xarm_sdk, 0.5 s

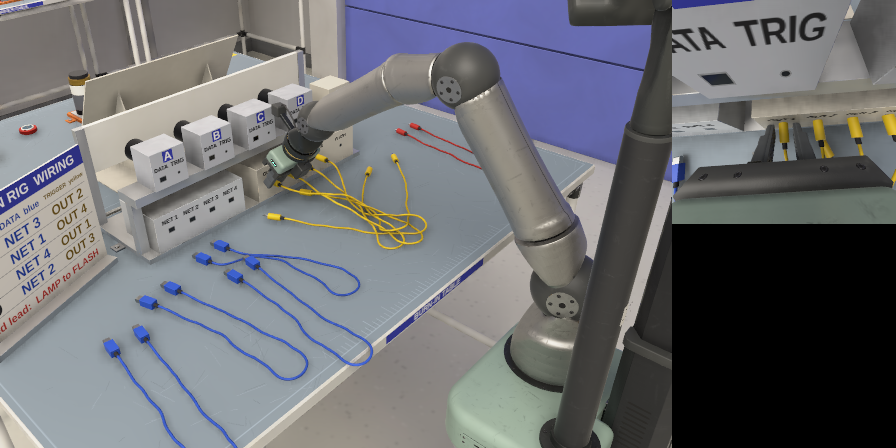R 693 50 63, 62 0 -79, 1 -100 0, 25. Base. Camera -270 861 752, 58 -60 -54, -73 -68 -2
arm.set_servo_cartesian([692.9, 50.1, 63.3, 180.0, -38.1, 0.4])
arm.set_gripper_position(190)
base.move(0.0, 0.0, 0.0)

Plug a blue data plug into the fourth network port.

arm.set_servo_cartesian([659.0, 83.3, 88.4, 180.0, -38.3, 3.4])
